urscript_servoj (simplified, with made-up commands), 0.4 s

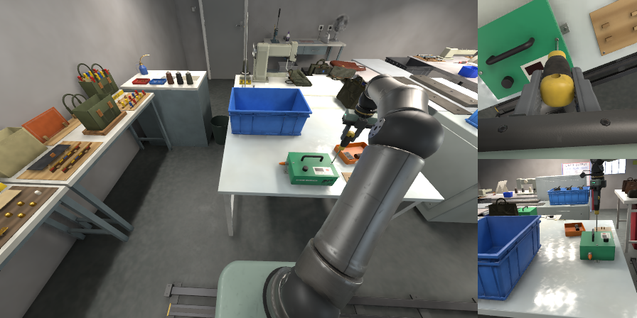R joints 37 40 11 62 -8 79 -7, 583 -321 256, 0 0 -100, -33 -94 1, 31. Torso joints 451. Base. Camera 13 152 703, 69 2 -72, 2 -100 0
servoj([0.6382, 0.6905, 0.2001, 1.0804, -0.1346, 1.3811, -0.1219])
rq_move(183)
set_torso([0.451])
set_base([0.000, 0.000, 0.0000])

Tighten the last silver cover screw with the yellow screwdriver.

servoj([0.7305, 0.7089, 0.3794, 1.0774, -0.2504, 1.3924, -1.0206])
rq_move(205)
